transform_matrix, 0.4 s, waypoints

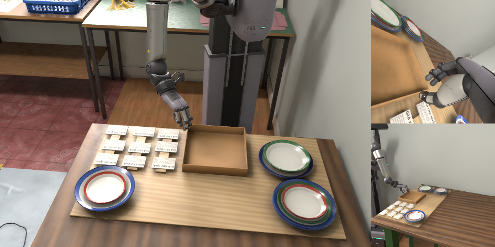R 447 -325 114, 28 12 -95, 88 37 30, 20, tips 12 23 104, 20 56 105, 5 56 105, -9 34 55. Base. Camera 1285 -459 796, -77 13 -62, 16 99 1
matrix: -0.384 0.881 0.277 0.447 0.923 0.366 0.117 -0.325 0.002 0.301 -0.954 0.114; gripper: 0.020; thumb: 0.012 0.023 0.104; index: 0.020 0.056 0.105; middle: 0.005 0.056 0.105; ring: -0.009 0.034 0.055
base: 0.000 0.000 0.000

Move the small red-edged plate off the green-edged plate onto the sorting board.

matrix: -0.384 0.880 0.278 0.450 0.923 0.366 0.117 -0.325 0.002 0.302 -0.953 0.112
base: 0.058 -0.010 0.000
